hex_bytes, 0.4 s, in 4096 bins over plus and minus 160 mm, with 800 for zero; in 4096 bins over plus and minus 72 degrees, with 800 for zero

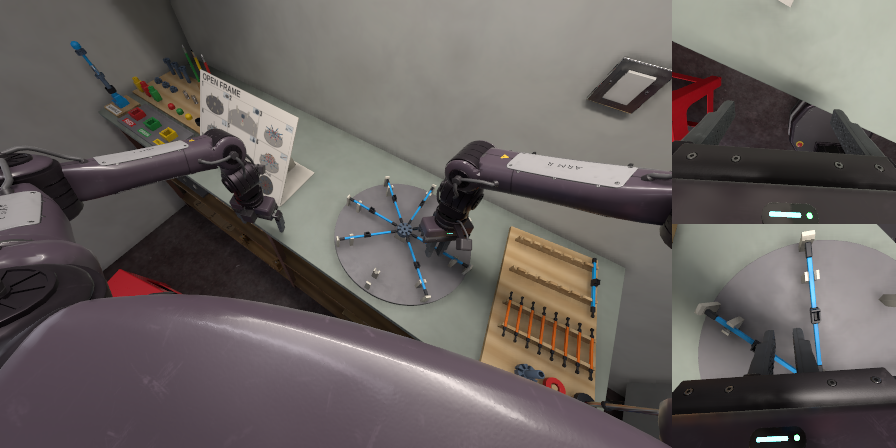R 266 628 281, 2 98 -20, -100 0 -9, 20. L -219 656 386, 0 100 0, 96 0 -26, 110. Base. Camera 1485, 0 86 50, 100 0 0

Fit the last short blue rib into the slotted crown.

9B32828587E373B8F3D2180080B7FC800800800000800800800
